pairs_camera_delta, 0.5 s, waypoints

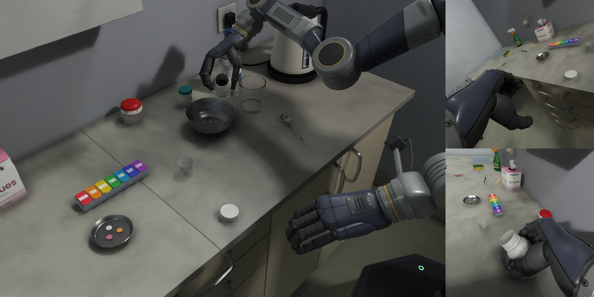R -3 -170 1088, 3 99 17, -100 4 -4, 41, tips 16 19 124, 22 74 125, 4 75 125, -12 76 122, -28 88 110. L 160 150 716, -34 63 70, 94 16 31, 65, tips 15 -7 125, 21 -86 126, 3 -87 126, -12 -87 122, -28 -89 109. Camera 1475, -2 -76 -64

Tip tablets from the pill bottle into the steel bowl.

R: position x=+36 y=+49 z=-49 rotation rx=-24.7 ry=+4.9 rz=+8.8 grip=-15 thumb thumb_x=+3 thumb_y=+44 thumb_z=-17 index index_x=-1 index_y=-25 index_z=-7 middle middle_x=+0 middle_y=-15 middle_z=-5 ring ring_x=+1 ring_y=-6 ring_z=-1 little little_x=+0 little_y=+1 little_z=+0 | L: position x=+0 y=+0 z=+0 grip=+1 thumb thumb_x=+1 thumb_y=+0 thumb_z=+0 index index_x=+0 index_y=+0 index_z=+0 middle middle_x=+0 middle_y=-1 middle_z=+0 ring ring_x=+0 ring_y=+0 ring_z=+0 little little_x=+0 little_y=+0 little_z=+0
